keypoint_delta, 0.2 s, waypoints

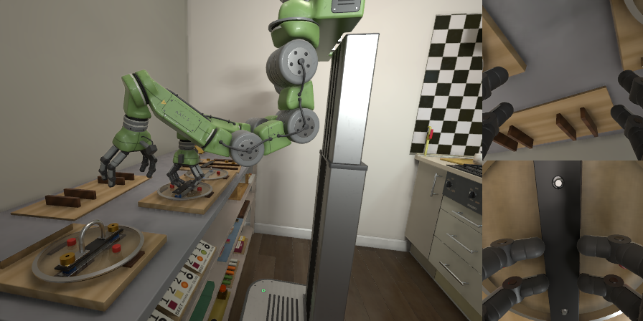R -205 298 845, -5 100 0, 98 5 -21, 24, tips 18 -21 130, 18 19 131, -18 20 130, -18 -20 131. L -321 194 642, -28 94 20, -57 0 -82, 96, tips 18 56 146, 18 -56 146, -18 -55 147, -18 56 147. Base. Camera 344, 1 22 98, 100 -3 0

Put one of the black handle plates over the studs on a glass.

R500504500515501497486500503t500505498i500491496m500492496r500510495 L500500500497500496502500504t500500500i500500500m500500500r500500500 B500500500
